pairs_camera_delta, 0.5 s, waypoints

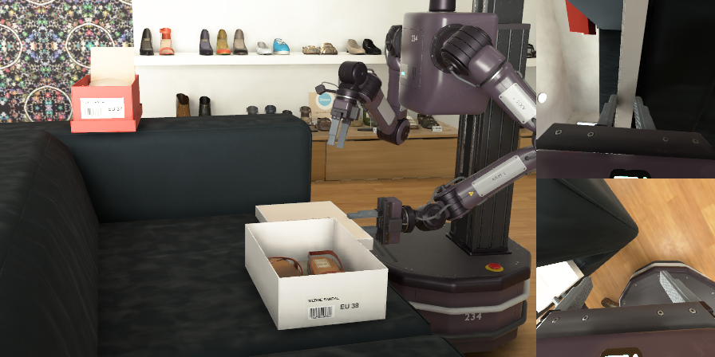R 199 -105 1939, -23 97 6, 32 2 95, 110. L 208 111 1640, -97 5 -23, -1 97 26, 27. Camera 537, 1 -97 -25

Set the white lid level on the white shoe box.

R: position x=+0 y=+0 z=+0 | L: position x=+0 y=-40 z=-13 rotation rx=+0.1 ry=+0.1 rz=-0.2 grip=-10
